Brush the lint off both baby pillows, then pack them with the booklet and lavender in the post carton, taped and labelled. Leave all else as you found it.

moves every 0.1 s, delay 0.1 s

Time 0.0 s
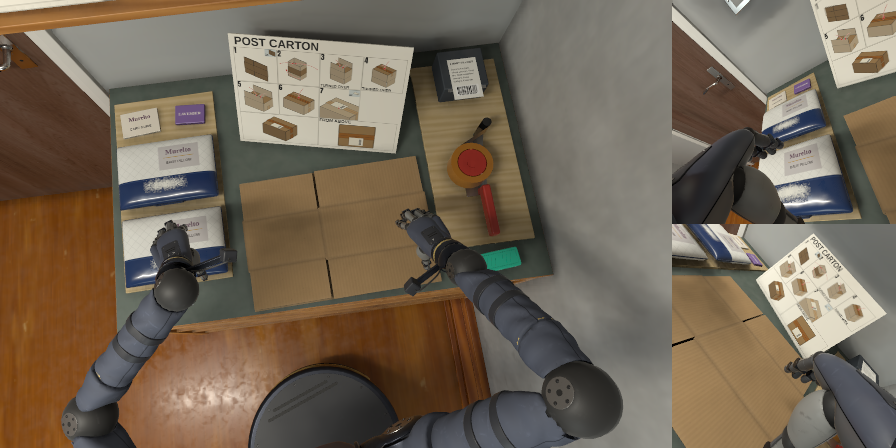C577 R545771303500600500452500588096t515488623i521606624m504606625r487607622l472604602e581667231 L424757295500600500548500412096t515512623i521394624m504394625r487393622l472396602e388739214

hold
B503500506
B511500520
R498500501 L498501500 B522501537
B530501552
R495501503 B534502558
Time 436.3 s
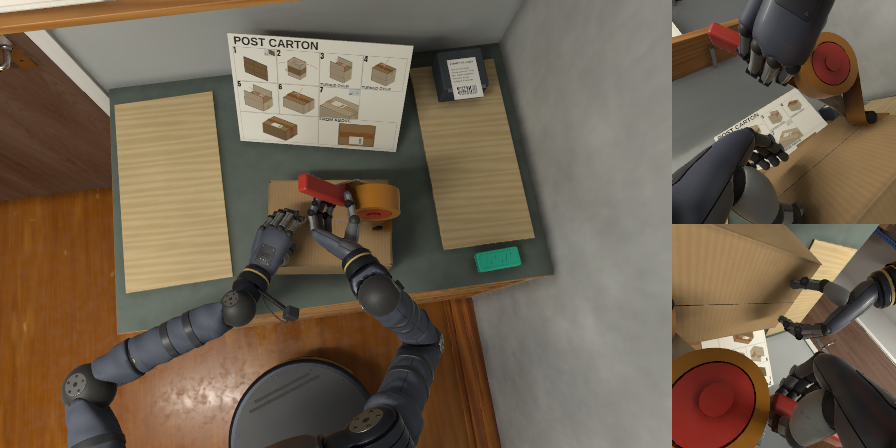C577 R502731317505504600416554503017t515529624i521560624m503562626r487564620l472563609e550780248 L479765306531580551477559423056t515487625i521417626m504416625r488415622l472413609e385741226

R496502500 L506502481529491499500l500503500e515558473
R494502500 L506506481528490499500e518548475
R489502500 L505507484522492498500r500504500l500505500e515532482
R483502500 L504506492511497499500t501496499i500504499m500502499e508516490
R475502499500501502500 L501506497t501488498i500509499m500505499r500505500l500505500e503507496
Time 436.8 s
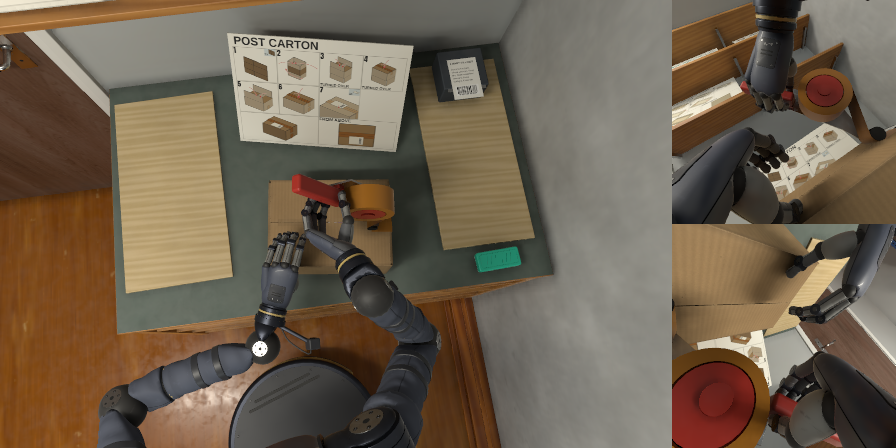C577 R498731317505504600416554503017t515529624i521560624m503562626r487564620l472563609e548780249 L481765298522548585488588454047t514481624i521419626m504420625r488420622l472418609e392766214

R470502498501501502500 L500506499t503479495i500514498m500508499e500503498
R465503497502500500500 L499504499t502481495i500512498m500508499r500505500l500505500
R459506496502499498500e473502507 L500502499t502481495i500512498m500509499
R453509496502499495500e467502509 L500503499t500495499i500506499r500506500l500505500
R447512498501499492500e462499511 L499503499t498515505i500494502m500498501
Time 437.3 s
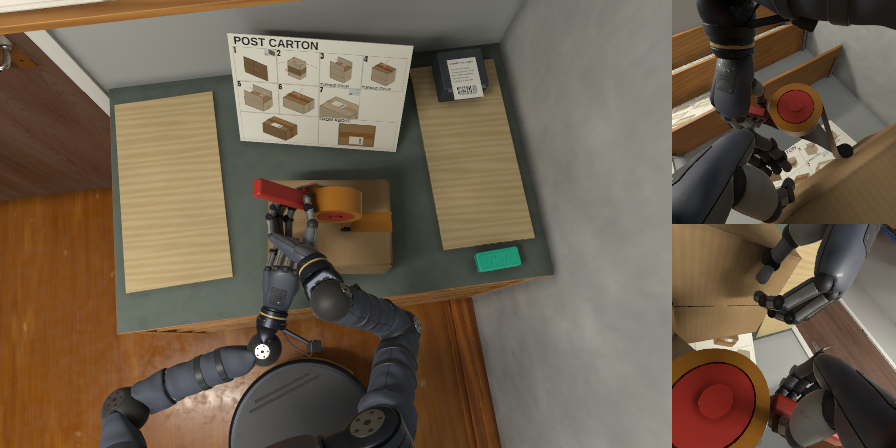C577 R480732315506500600419558505017t515529624i521560624m504562626r487564621l472563609e537780255 L481767297522547585488588454008t517457619i521437623m504431624r488427622l472425609e392768213

R444516499500500490500i500496499m501490496 L499503499t499510504i500496502m500499501r500506500l500505500
R444518499499500489500 L499502499t499513504i500497502m500501501r500503500
R458514499499499492500 L500502499t500502501i500500501m500501500r500502500
R480507499i500497499e495492508 L500502499t500495499i500504499m500502500
Re512489511 Lt499506501i500501500m500502500
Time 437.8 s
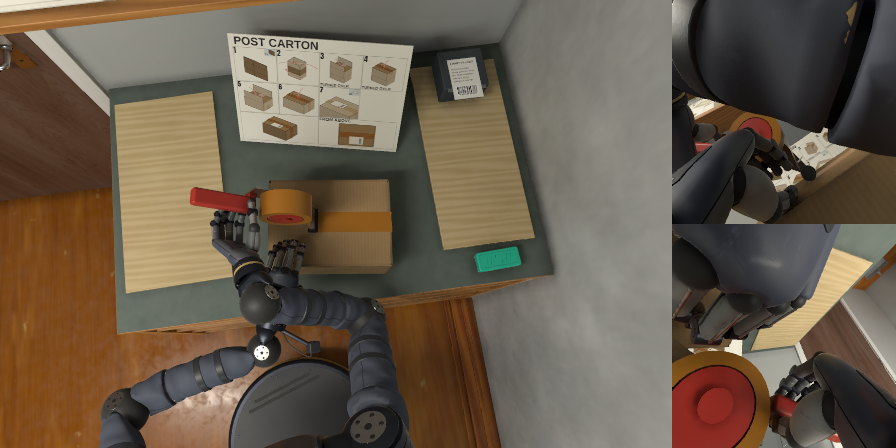C577 R454739315506498600432573505017t514528624i521560624m504562626r487564621l473565609e518777261 L480768296522547585488588454019t516467623i521433625m504431625r488432622l472430609e392769212

R494505501500500499500e508489511 Lt499505502i500503500m500504501r500503500l500503500
R473514501500500492500e486491509 L500502500i500501501m500504501
R462518500500500490500e479487513 Lt501500501i500501500m501500500
R475511499499499495500e496479519 L499503500t501504501m500501500
R494503500499499500500e513474521 L500502500t500506501m500501500
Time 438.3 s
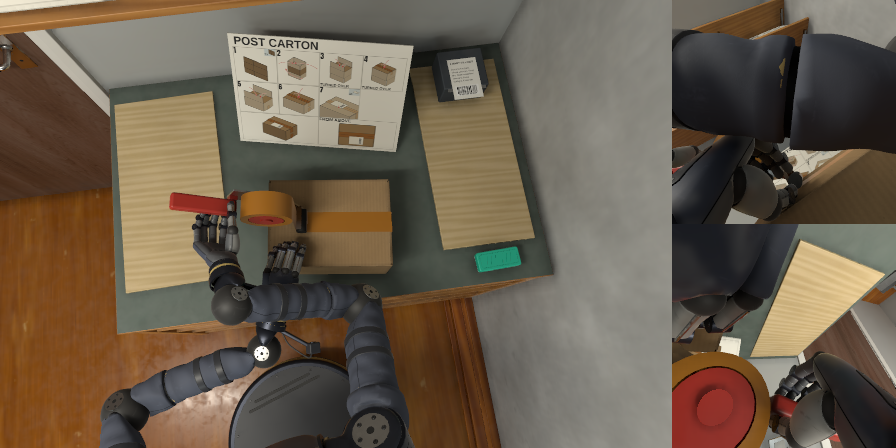C577 R443744314505496600442581506018t514528624i521560624m504562626r487565621l473565609e515770268 L480768296522547585488588454014t516465624i521436625m504435625r488435622l472433609e392769212

R503500501t509533486e518472520 Lt499508501
Re517471519 Lt499508501
Re515470517 Lt500508501
Re513469516 Lt501509502
R490506500499500499500e499471514 Lt500502501m500501500r500502500l500502500
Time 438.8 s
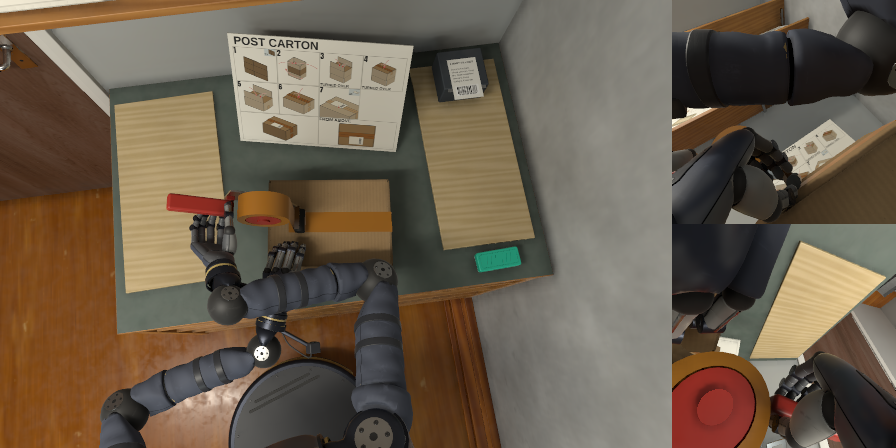C577 R443744315505497600443582506018t514528624i521560624m504562626r487565621l473565609e522754279 L480768296522547585488588454015t515466624i521436625m504436626r488435622l472433609e392769212

R473517500499500491500e474484507 L500503499t501497499i500502499m500502499
R462525500500500486500i500498499e459495500 L500504500t501494498i500504499m500503499
R462527499500500484500e458493499 L499504500t501504501i500501501m500501500
R468527499500499484500t510534486e463484501 L500503500t500508502i500500501
R475527500499499485500e467484499 Lt499511503
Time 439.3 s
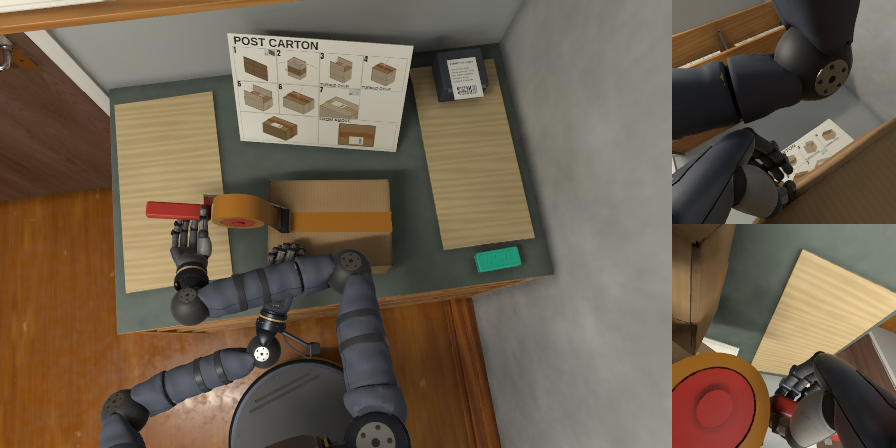C577 R427755314505495600466594506018t514528624i521560624m504562626r487565621l473565609e508744283 L480769296522547585488588454008t516461622i521438625m504438625r488437622l472435609e392769212

R483520500499500489500i500498500e476491497 L501504500t499512503
R492510500499500496500 L500505500t500512503
L500506500500500500500t500512502
Lt500514502
Rl498493499 L501507501t500515502
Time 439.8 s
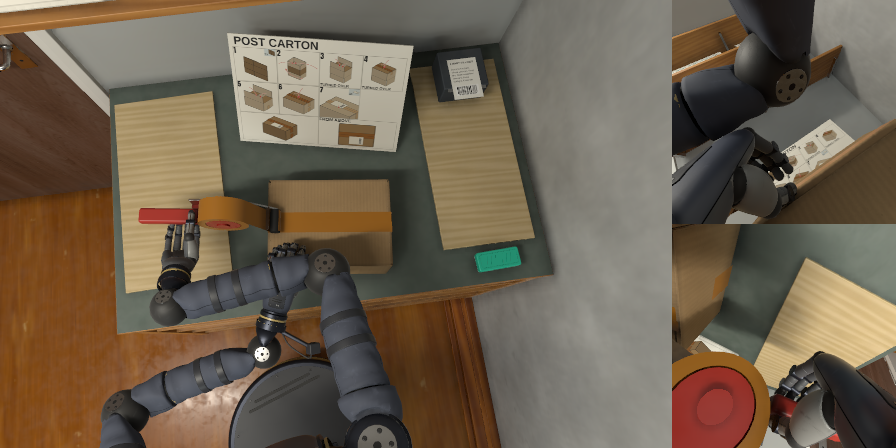C577 R421762314504495600481598506018t515528624i521560625m504562626r487565621l473565609e496740282 L480769296522547586488588455010t515463624i521438625m504438625r488437622l472435609e392769212

Lt500516502
Lt500517502
Lt500518503
Lt500519503
L500507500t500520503
Lt501521503
hold
Lt501522502
Rt510534486 Lt501522502
Lt500523502
Lt500524502
hold
Lt500525502
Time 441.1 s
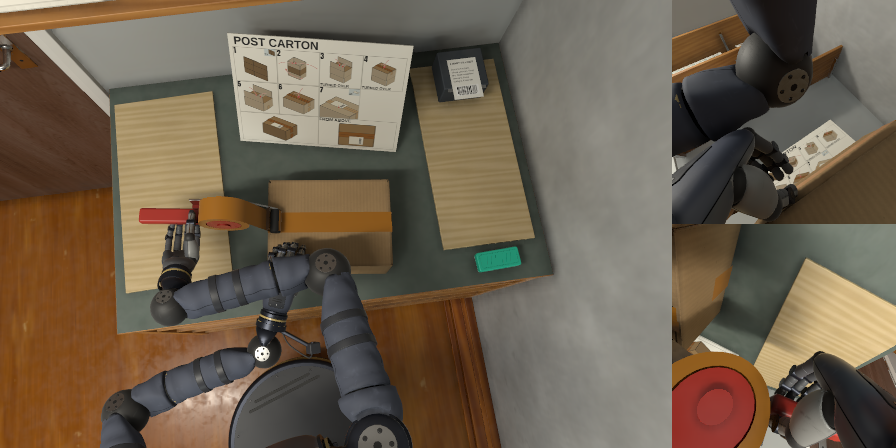C577 R421762314504495600481598506018t515528624i521560625m504562626r487565621l473565610e497740282 L480768296522546586488589455012t515466624i521438625m504438625r488437622l472435609e392769212

hold
Lt500525502
Lt501526502
hold
Lt501527502
Rt511534486
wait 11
Rt511534485
hold
hold
hold
hold
hold
hold
hold
Rl498492498
hold
Lt500526502
Rl498493499
hold
hold
hold
Rl498492498
hold
hold
hold
Rl498493499
hold
hold
hold
Rl498492498
hold
hold
hold
hold
Rl498493499
hold
hold
hold
Rt511534485l498492498
hold
Lt501525501
R500501501500500502500
R497506501500499499500
R495511500500499495500
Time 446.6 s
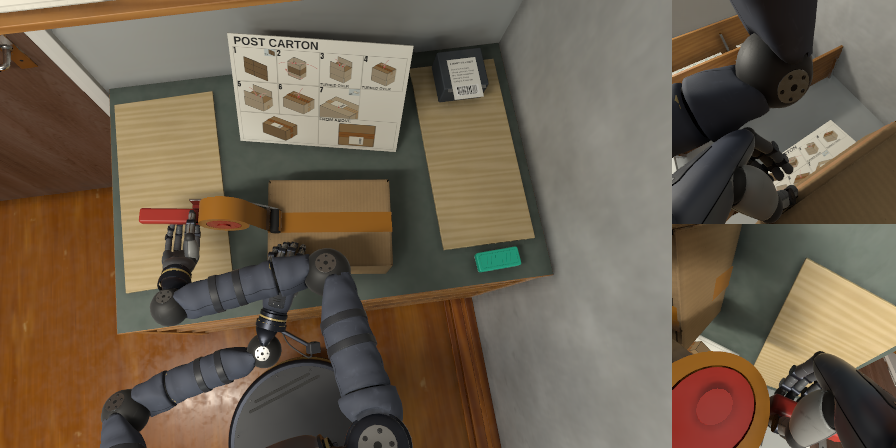C577 R421762314504495600482598506018t515528624i521560624m504562626r487564621l473564609e497740282 L480768296522546586488589455013t516467623i521438625m504438625r488437622l472435609e392769212

R494513499500498494500e491497498
R493514499499498493500e490492499 Lt500525503
R493513501499500491500e485493497 Lt500524503
R492514500498501488500 Lt501523503
R492515499498502485500l499493499e476498490 Lt501521502
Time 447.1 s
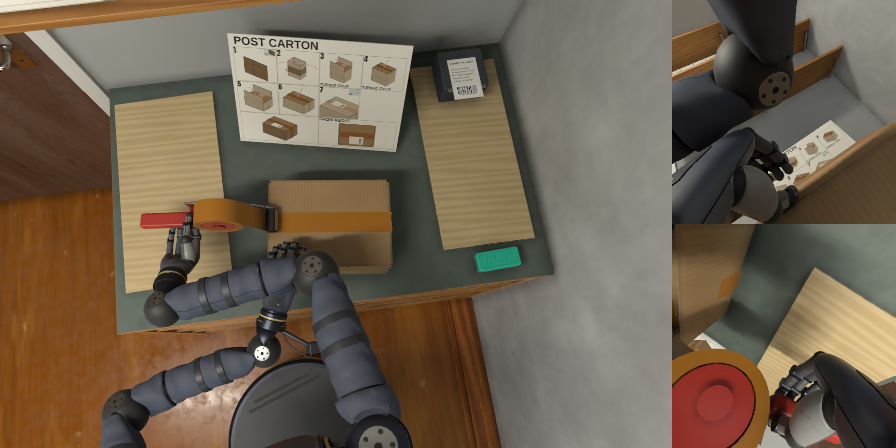C577 R418768314501494600499600506017t516529624i521560625m504562626r487564621l473564609e490737280 L480768296522546586488589455014t515467623i521438625m504438625r488437622l472435609e392769212

R493516499498502483500t509533486i500496499e476491490
R496515500498502484500t508532486
R498518500498502486500i499494498m500489495l499494499 Lt501521502
R500522499498502489500t505530487i499492498
R501524499499502492500e486507489
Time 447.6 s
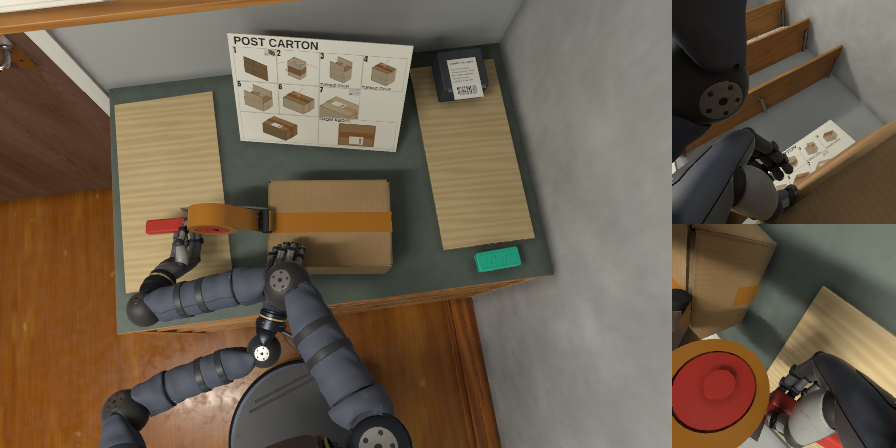C577 R415777313503496600532595503016t519531624i521563625m504562626r487563620l473561609e477736274 L480768296522547586488589455013t516466623i521438625m504438625r488437622l472435609e392769212

R502526499499502495500e489503491
R503522501e493501495
R502514501499500505500e500502500 Lt500522503
R501507501499500509500t506531487i500495498r501497499e507501504
R502503501499500511500e507499507
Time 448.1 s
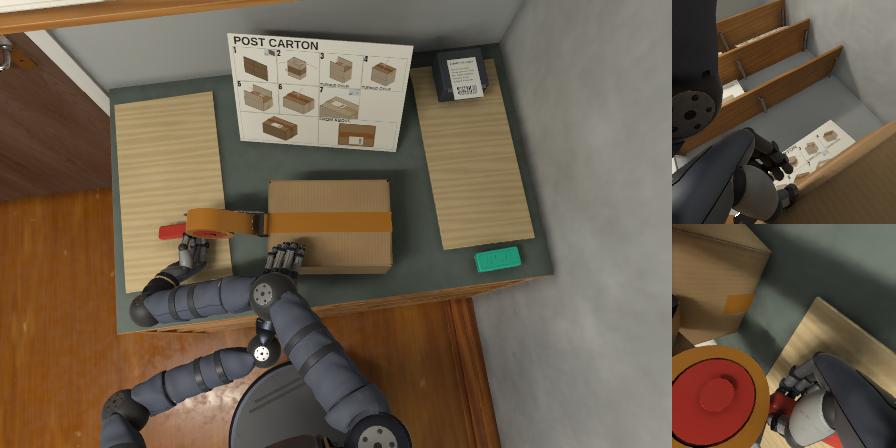C577 R415788313505497600540591501017t517529624i521561625m504562626r487564620l473563609e471738270 L480768296522546586489589455012t516466623i521438625m504438625r488437622l472435609e392769212

R502501501500500511500t507533486i500497499m500490496l500492498 Lt500520502
R503500502500501508500i500498499m500491496
Ri500495499m501490496 Lt498521502
Rt502527488i500485495m502489495r500500501l500501501 Lt496521502
Rt495520491i500477493r500500501l500503501
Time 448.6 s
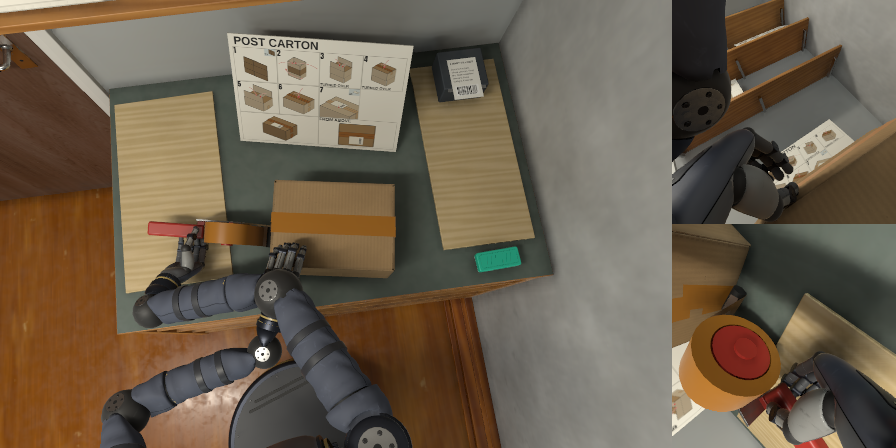C577 R416789312505498600529596501013t525539621i521571627m503563626r488561620l473556608e474738272 L481768296522547585488588454010t517464623i521438625m504438625r488437622l472435609e393769212

Rm501487494l500503501
hold
Rt493520491r500498500
R499496503500500501500 Lt498523503
R494487503500500503500t492520491l500499500
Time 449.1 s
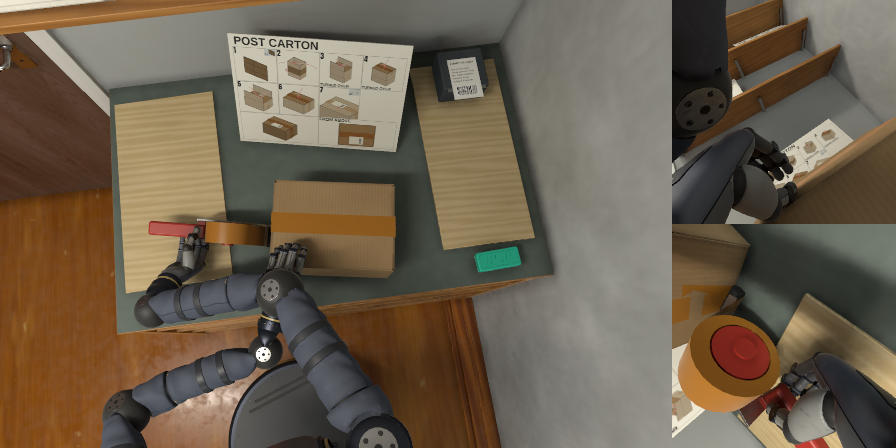C577 R416789312505498600528596501013t524538622i521570626m503563626r488560621l473559609e474738272 L481769296522547585488588454010t516463622i521438625m504438625r488437622l472435609e393769212

R489478503500500505500
R486474502500500505500t490520491r500498500
R487472501500500506500
R489470501500500507500t488520491l500501500 Lt497521502
R492467502500500508500 Lt496520502
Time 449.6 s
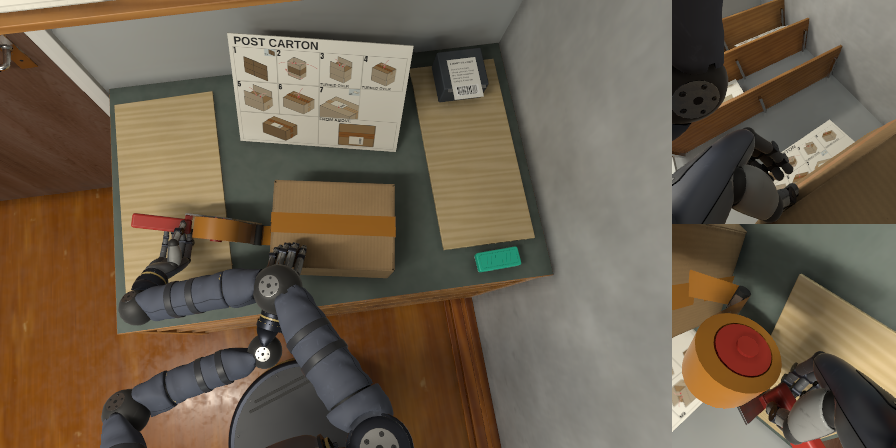C577 R410777313506499600517599500013t524538622i521570626m503562626r488558621l473558609e473733273 L481768296522547586488588455012t517465623i521438625m504438625r488437622l472435609e392769212

R494463501500500510500t486520491r500498500
R496459501500500512500 Lt495520502
R499456501500500513500t485519491l500499500
R501454501500500514500i500477493m502487494r500498499 Lt495519502
R504454501500500514500t484520491
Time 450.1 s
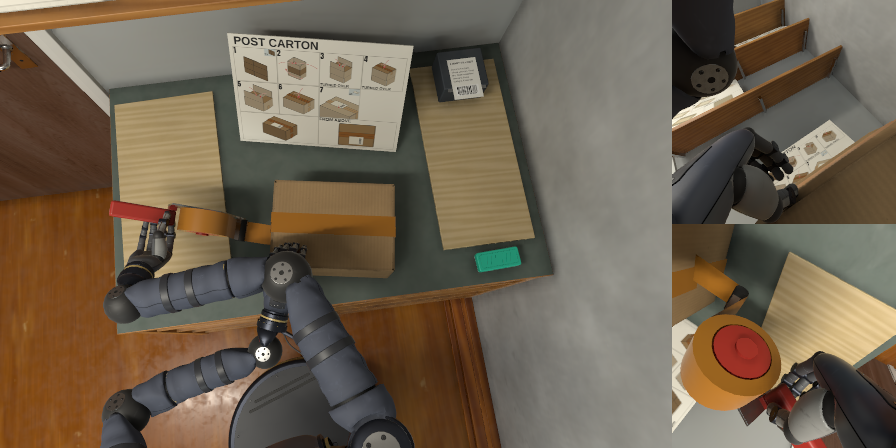C577 R408755314506500600493600500014t523538622i521570626m503562626r487557621l473559609e478723278 L481768296522547586489588455012t516465623i521438625m504438625r488437622l472435609e393769212

R507456501500500514500
R512459502501501514500
R517462502501501514500
R522466503501502514500t485522489i500481493r501498499l500501500 Lt495518502
R527469503501502514500e532489510
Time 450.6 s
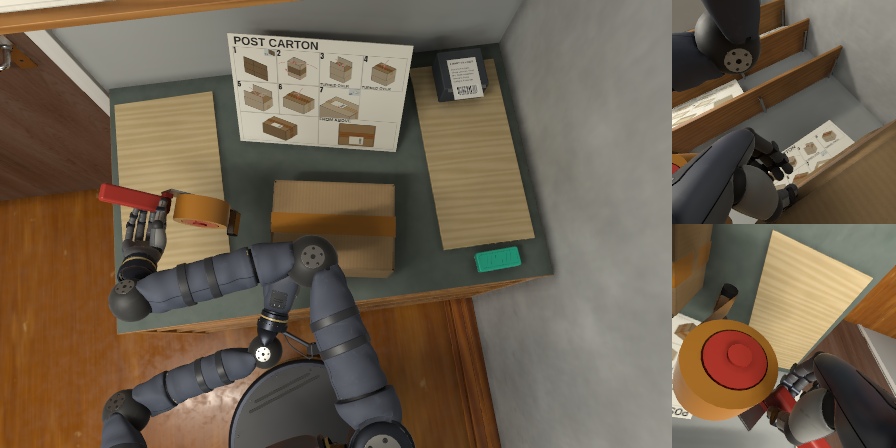C577 R414732314506502600465594501015t521535623i521568626m505562626r487557621l473558609e490715284 L481768296522547586489588455012t516465623i521438625m504438625r488437622l472435609e393769212

R532473504500502514500
R537477504500503514500
R542481504501504514500t487524489i500484495m500488494l500499500
R546484504501504514500 Lt495518502
R548485504501505514500 Lt495517502
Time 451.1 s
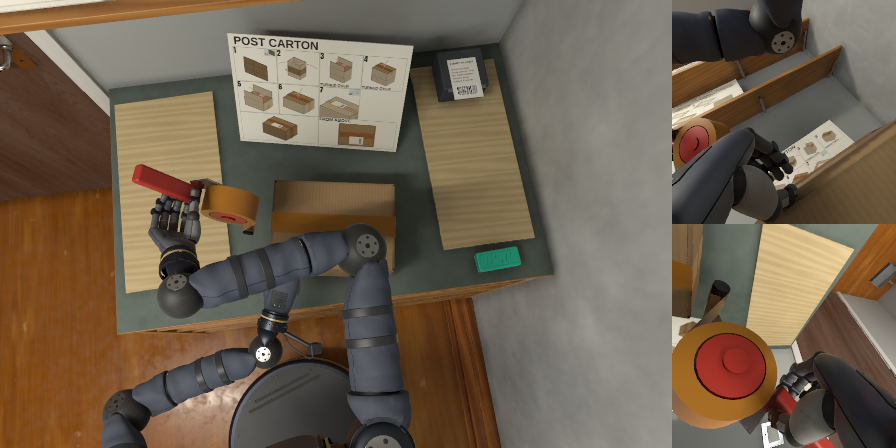C577 R435719315511503599440580504016t518533623i522566625m504562626r488558621l473559609e511713289 L481768296522547585489588455012t516465623i521438625m504438625r488437622l472435609e393769212

R549487504501505514500
R550488503501504513500
R541491502501503510500
R520496502500502505500
Lt497517503
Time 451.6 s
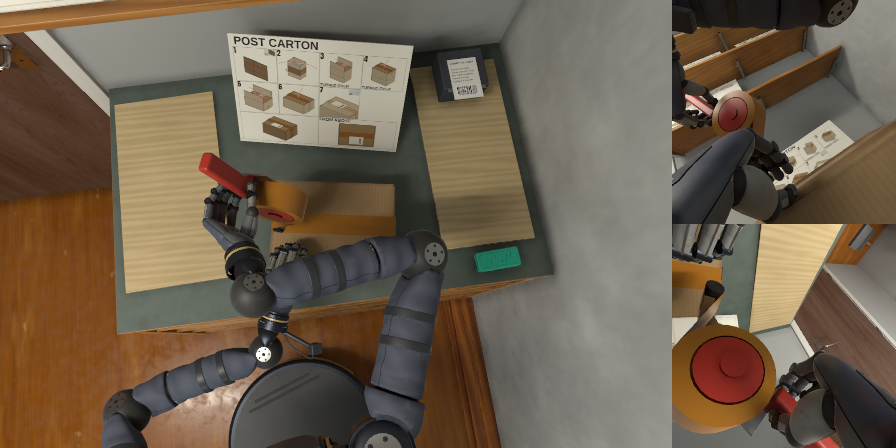C577 R460713317516505599423563510016t517533623i523566625m504562625r488558621l473558609e539716287 L481768296522547585488588455012t514465623i521438625m504438625r488437622l472435609e393769212

R496500501500501499500
hold
hold
hold
Re498506501 Lt496518502
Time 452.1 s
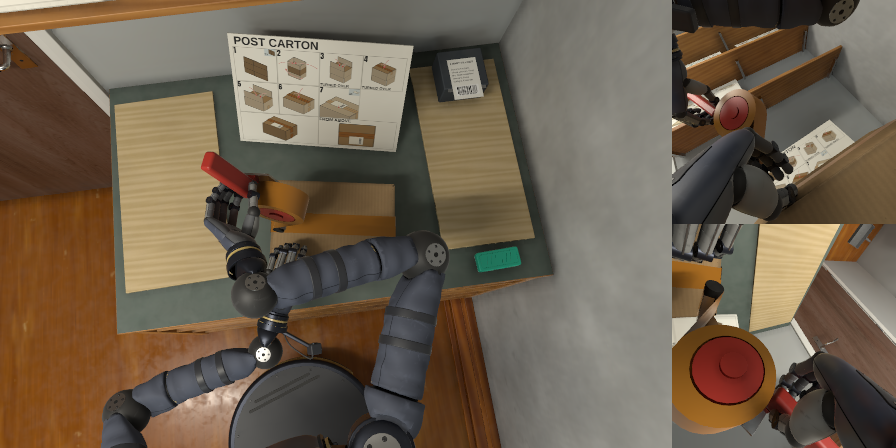C577 R460713317517505598423563510016t517533623i523566625m504562625r488558621l473558609e540717286 L481768296522547586489588455011t516465624i521438625m504438625r488437622l472435609e393770212

Re492517501
Re487527501 Lt496519502
Re485530500 Lt496519502
Re483531499 Lt496519502
Re482530498
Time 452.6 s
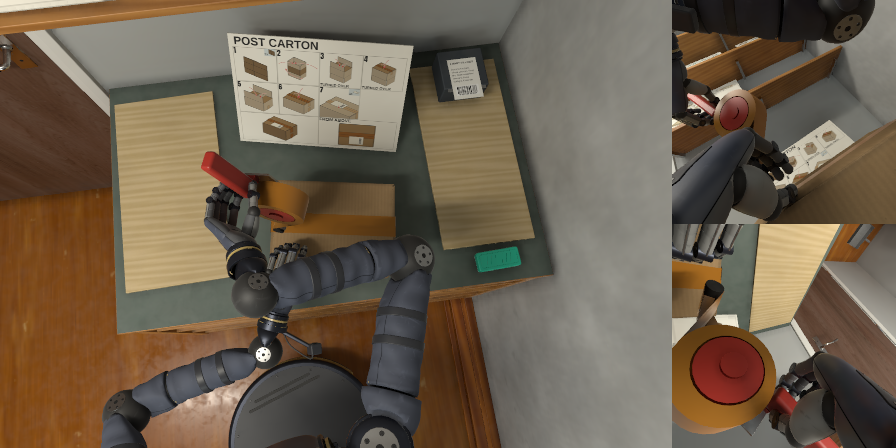C577 R459713317517505598423563510016t517533623i523566625m504562625r488559621l473558609e535727286 L481768296522547586488588455012t516465624i521438625m504438625r488437622l472435609e393769212

Re479531496 Lt496520502
hold
Re494507499
Lt496521502
hold
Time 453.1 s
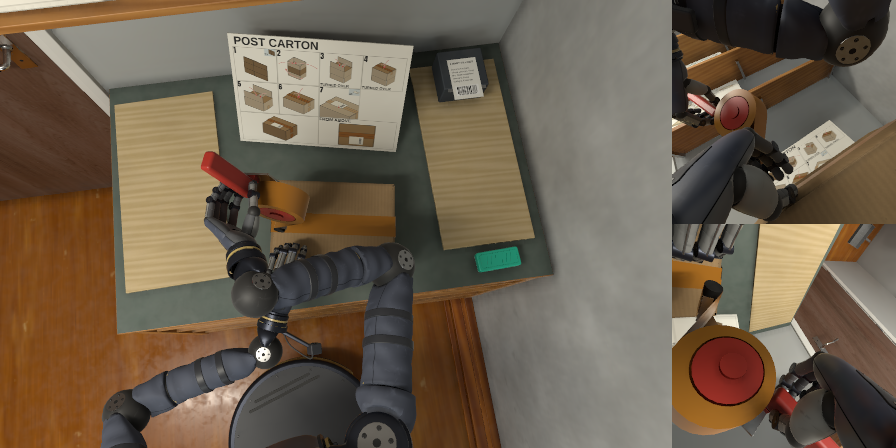C577 R459713317517505598423563510016t517533623i523566625m504562625r488559621l473558609e528739285 L481768296522547586489588455012t516465624i521438625m504438625r488437622l472435609e393769212

hold
hold
R521498502501504502500 L497507501t495522502
R543497502502507506500 L497505501
R554497502502508507500 L498503501
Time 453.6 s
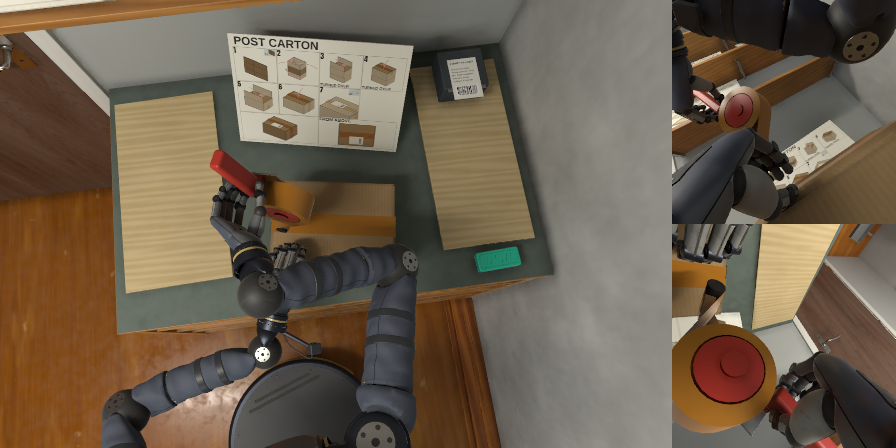C577 R465713317521504598421560514016t516533623i523566625m504562625r488559621l473558609e530739285 L481768296522547586489588455013t517466624i521438625m504438625r488437622l472435609e393769212

R553497501503508507500 L499502501t494521501
R550497500503508507500 L498501500
R549498500502509507500 L497500500
R550498503501510506500 Lt496516501
R551498506499510506500 Lt496514501
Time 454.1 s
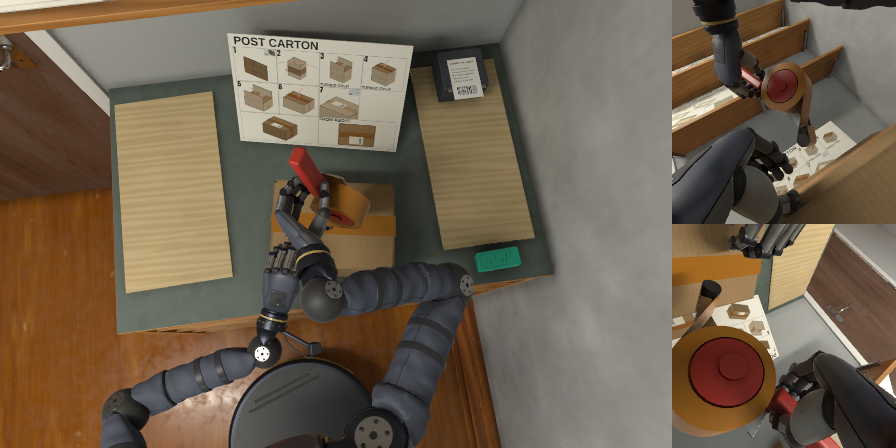C577 R495712317535504594417547529016t516532623i523565625m504562625r488559621l473558609e557741275 L481766296522547586488588455019t515473624i521438625m504438625r488437622l472435609e392769212

R552498506498509507500e547489467 Lt496512502
R551499505498509507500e547486462 Lt496510502
R544498502500508506500e535497466 Lt497509502
R537497500501506505500e514521476 Lt497508501
R536499500502506505500e500538481 Lt498508501
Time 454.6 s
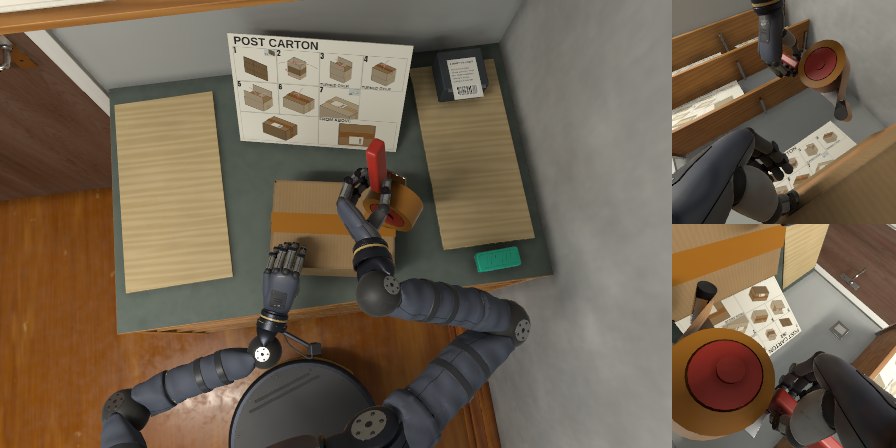C577 R522711319548510587417537541016t515532624i523565625m504562625r488559621l473558609e581736257 L481766296522547586488588455019t514472625i521438625m504438625r488437622l472435609e392769212

R542502501503507506500 Lt498507501
R546503500504508505500 L497499500t497513501i500494500m500494500r500494500l500494500
R546505500506509504500 L491485496498499501500t497523499i500486500m500487500r500491500l500487500e491492503
R541507502507509503500 L483472491497498501500t498526498i500485500m500487500r500485500l500487500e483486504
R537510505506509502500 L470474483495496501500t501512498i500490500m500490500r500489500l501491500e473486497
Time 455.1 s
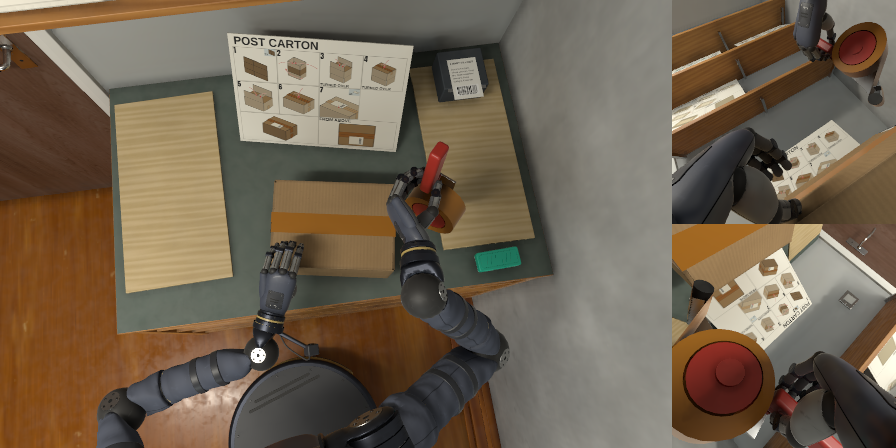C577 R545713320558509581420524554016t515531624i523564625m504561625r488559621l473558609e578759245 L478762295521549585488587453042t512486625i521429625m504430625r488431622l472426609e390768212

R534511509505509502500t492526489i498487495r501494498l500501500 L459483476492495501500t502496500m500495500e466488489
R533512515504509502500t493526489m501489495l498501500 L455488473491495501500t502490501l500498500e464488485
R532512519503508501500l500501500 L456489473491495501500e465487483
R531513520502507501500 L456489474490494501500t501495500e466486482
R531514519502507502500 L456488473490494502500e467484481
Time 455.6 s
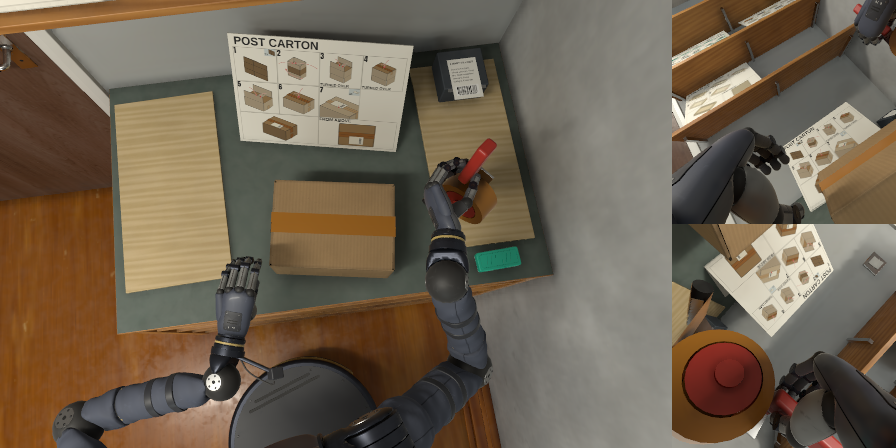C577 R565720327569505572428517568016t515531624i522564625m505561625r488559621l472560609e573771235 L456754281513561578492579439048t514486625i521422625m504422625r488422622l472420609e373761207

R531514519502507502500 L455488473490494502500e467482479
R531512519502507502500 L454489474489495502500e466477477
R530512519502508502500 L454489476483497502500e466464479
R530513519503508502500 L459489478479498502500
R530513520503507502500 L476492486485499501500
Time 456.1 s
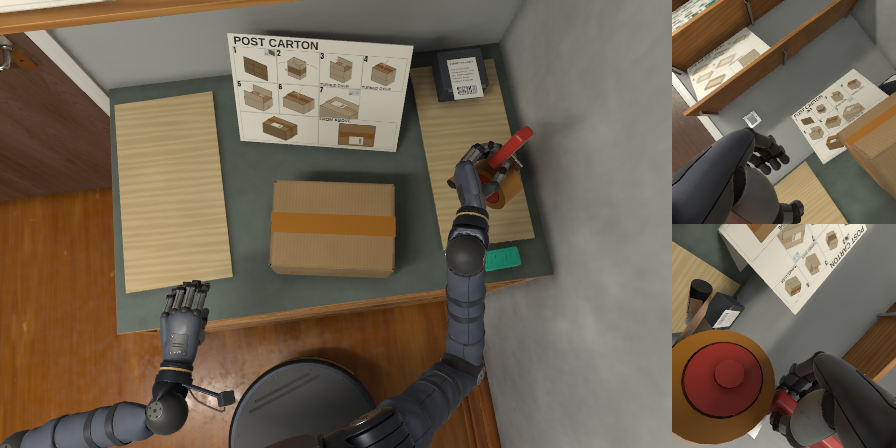C577 R583728338579506561438511578016t515531624i522564625m505561625r488559621l473560609e570774235 L431749267504579561495561421046t515484624i521422625m504422625r488422622l472420609e354748195

R530513520502507502500
R531513520502507502500t494526489i499487496l500499500
R527512518502506501500
R515506510501504501500
hold
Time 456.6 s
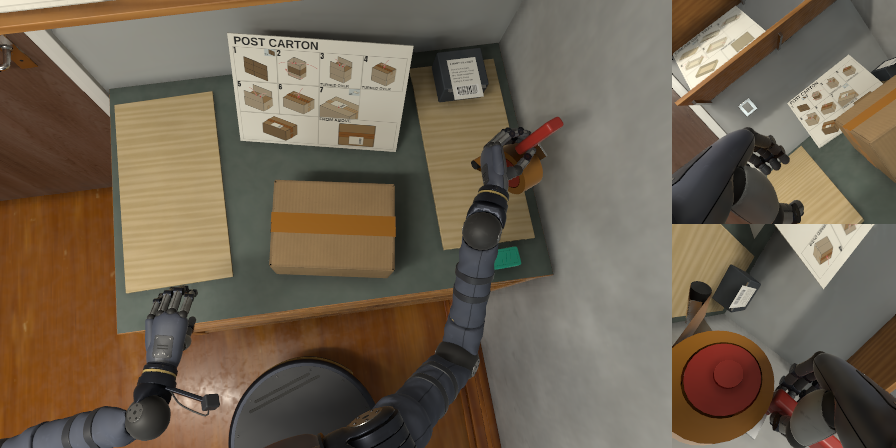C577 R599736348586506551448506586016t515531624i522564625m505561625r488559621l473559609e567774239 L428748265504585553495553416046t515484624i521422625m504422625r488422622l472420609e350741192

hold
hold
R499499500500499500500t495526489
hold
R500498499 L500500499
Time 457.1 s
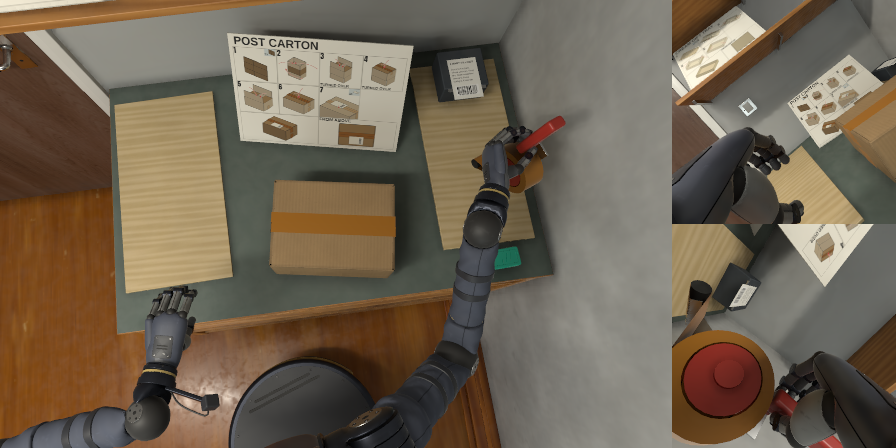C577 R599736348586507551448505585016t515531624i522564625m505561625r488559621l473559609e567774240 L428748265504585553495553416046t515484624i521422625m504422625r488422622l472420609e350741192

hold
hold
L500500499
hold
Rt496526490r501494497
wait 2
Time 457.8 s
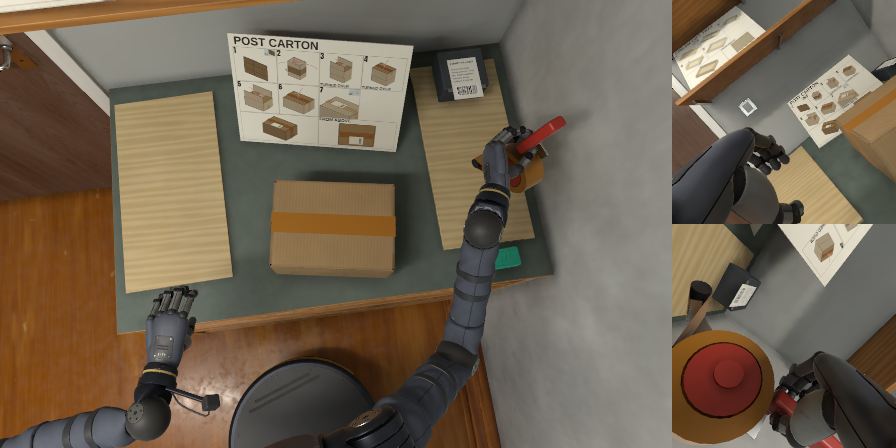C577 R599735348585507551448505585016t515531624i522564625m505561625r488559621l473559609e567774239 L428748264504585553495553416046t515484624i521422625m504422625r488422622l472420609e350742193

Rm500490496r500496498
hold
hold
hold
hold
hold
Rt497527489
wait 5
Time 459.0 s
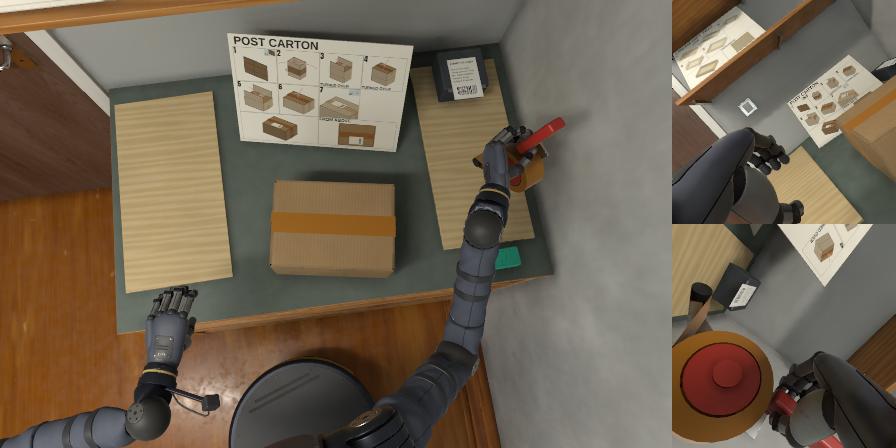C577 R599735348585507551448505585016t515531624i522563625m505561625r488559620l473559609e567774239 L428748264504585553495553416046t515484624i521422625m504422625r488422622l472420609e350742193

hold
hold
hold
hold
hold
hold
hold
hold
hold
hold
hold
hold
Rt498527489i499486495r500497499
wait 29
Re510494495
Re524485489
Re530479487
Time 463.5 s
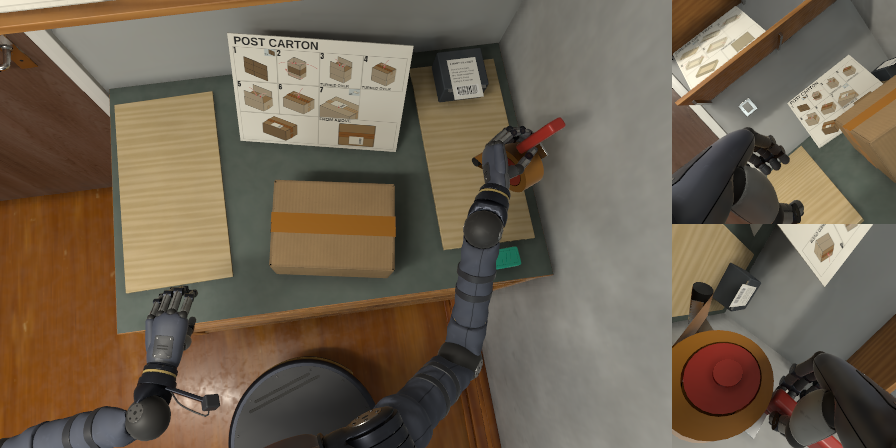C577 R599735348586507551448505585016t516531624i522563625m505561625r488559620l473559609e569773239 L428748265504585553495553416046t515484624i521422625m504422625r488422622l472420609e350742193

Rt498527490i499485495m500491497e530476487
Re528473488
Re525472489
Re523471491
Re521471492
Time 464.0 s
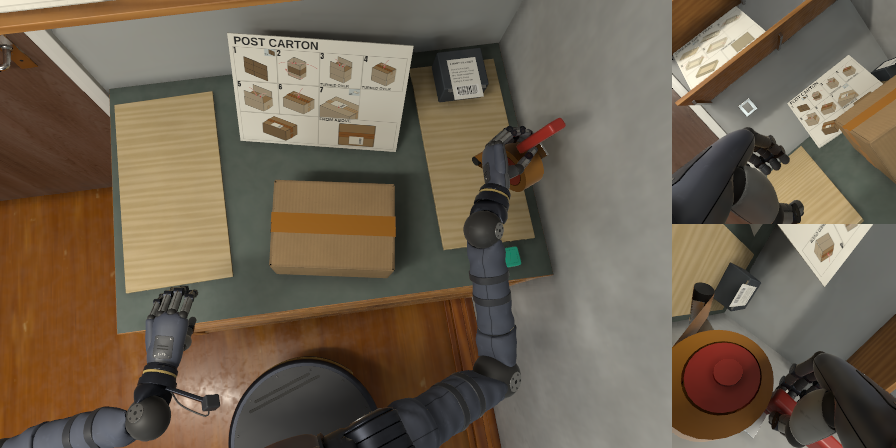C577 R599735348585507551448505585016t516531624i522564625m504561626r488559620l473559609e584760232 L428748264504585553495553416046t515484624i521422625m504422625r488422622l472420609e350741193

Re519470494
Re516471495
Re510479498
hold
hold
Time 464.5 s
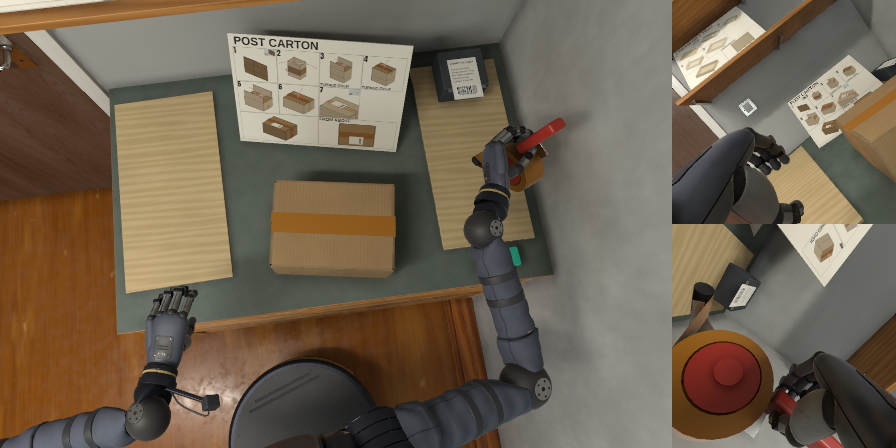C577 R599735348585507552448505585016t516531624i522564625m504561626r488559620l473559609e593746229 L428748264504584553495553416046t515484624i521422625m504422625r488422622l472420609e350741193

hold
hold
R503503500497503500500
R507509500494507500500
R511515500497511504500
R514520500502514509500
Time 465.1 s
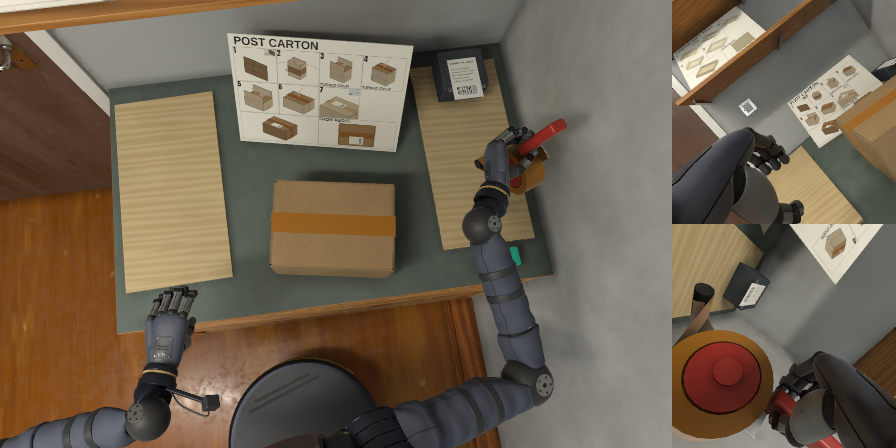C577 R602739348589510545454509588016t516531624i522564625m504561626r488559620l473559609e593744230 L428748264504584553495553416046t515484624i521422625m504422625r488422622l472420609e350742193

R514523500505515510500
R514524499505515510500e493507510
R513525498505515511500e493507510
R512524498505515511500
R511525498505514510500
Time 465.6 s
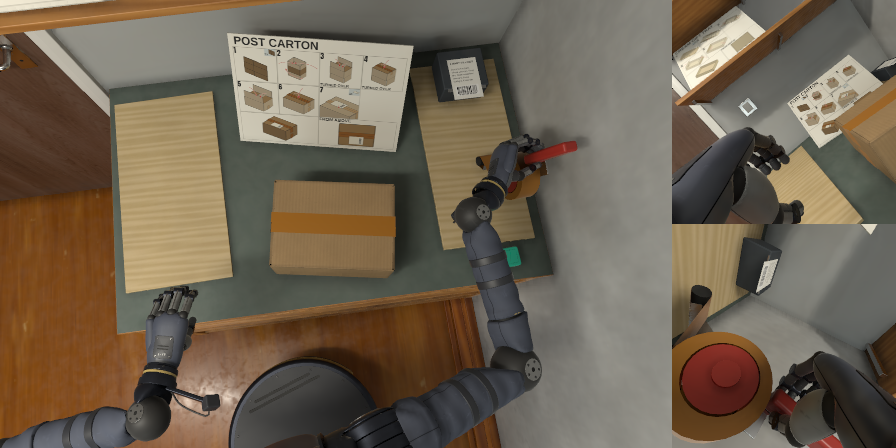C577 R610753347595526520481495598016t516531624i522564625m504561625r488559620l473559609e589748236 L428748264504585553495553416046t515484624i521422625m504422625r488422622l472420609e350742193

R511525498506514511500
R510522496507515513500
R508517494508515514500
R506514493509515515500
R505513492509515517500
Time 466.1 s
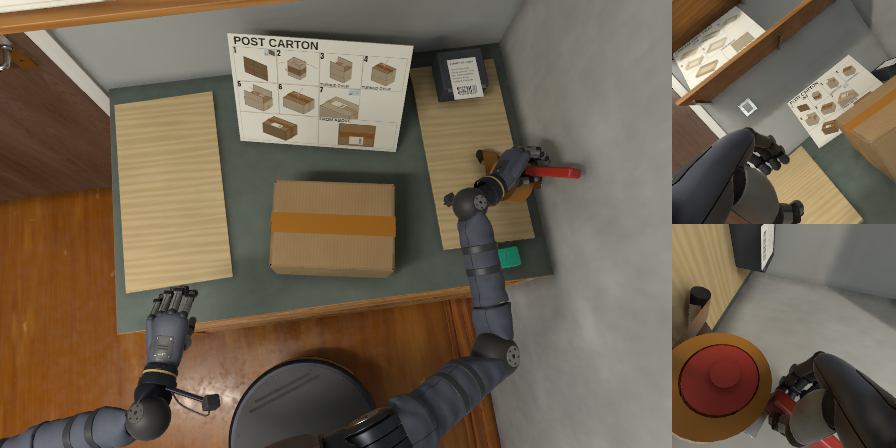C577 R616766344589546498512481597016t516531624i522563625m504561625r488559620l473559609e582755242 L428748264504585553495553416046t515484624i521422625m504422625r488422622l472420609e350742193

R504513492510515517500
R502514492510515517500
R499515493510515517500
R497516494510515517500
R495517494510515516500
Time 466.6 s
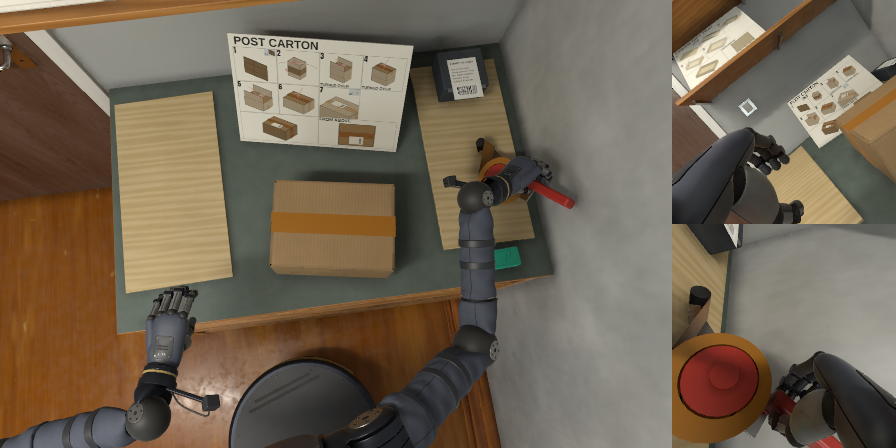C577 R616776340566574487546473584016t516531624i522563625m504561625r488558620l473559609e574762246 L428748264504584553495553416046t515484624i521422625m504422625r488422622l472420609e350742193

R493517495510515516500
R490518497511516517500
R488518499511515517500
R486518500510515517500
R485518501510515517500e485505508
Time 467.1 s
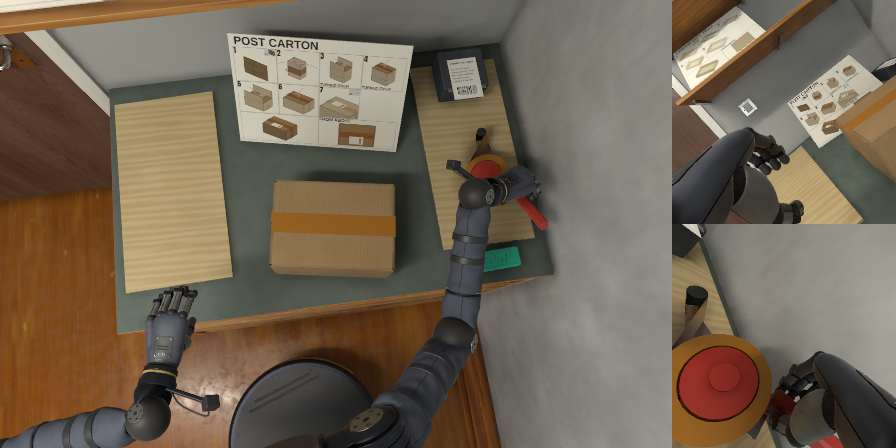C577 R610787338536593490576477561016t515530624i522563625m504561625r488559620l473559609e565768250 L428748264504584553495553416046t515484624i521422625m504422625r488422622l472420609e350742193

R483518503510515517500
R482517504510515517500
R480517506510515517500t500528488i499486494r501497499
R480515507510514515500
R487508505506509509500
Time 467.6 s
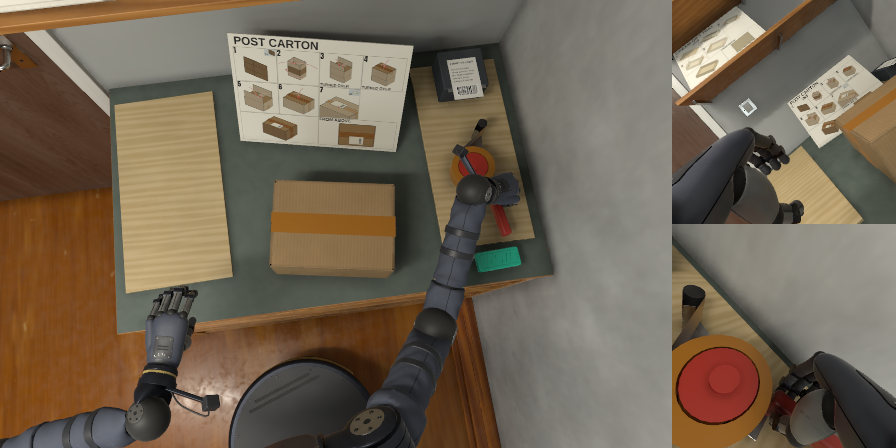C577 R599797341503600503594496533016t515530624i522562625m504561626r488560620l473559609e555771255 L428748264504584553495553416046t515484624i521422625m504422625r488422622l472420609e350742193

Rt501528489r500497499l498500500
hold
R500501499
Rl501501500
hold
hold
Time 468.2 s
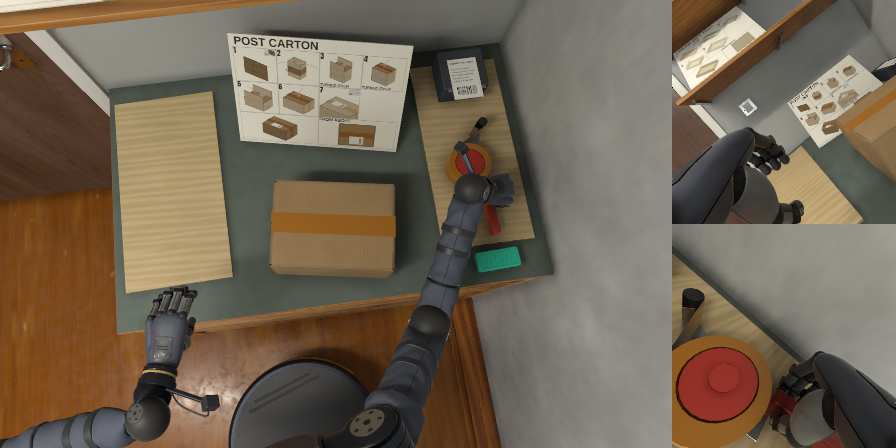C577 R597798342498600506596500528016t515531624i522563625m504561626r488560620l472559609e552772257 L428748264504584553495554416046t515484624i521422625m504422625r488422622l472420609e350742193

Rl500499500
hold
R500501500t500516495i499492497m500495498r500499500
Rt500501500i500499500m500499500r500499500l500501500
Rt500499500i500501500m500501500r500501500l500502500
Rt500498500i500503500m500503500r500503500l500504500
Rt500497500i500504500m500504500r500504500l500505500
Rt500493499i500508500m500509499r500508500l500511500
Rt500489500i500512501m500512500r500511501l500515500
